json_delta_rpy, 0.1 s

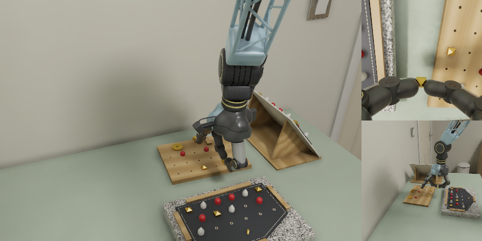R 737 -238 77, 10 -3 -100, 97 -23 10, 6, tips 0 -17 158, 30 104 172, 0 13 160, -30 102 173. Camera 204 274 640, 71 -49 -52, -57 -82 0

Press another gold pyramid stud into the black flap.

{"arm": {"position": {"x": -23.9, "y": 7.9, "z": -0.5}, "rotation": {"roll": 0.2, "pitch": 0.8, "yaw": 0.0}, "grip": 0.00}}
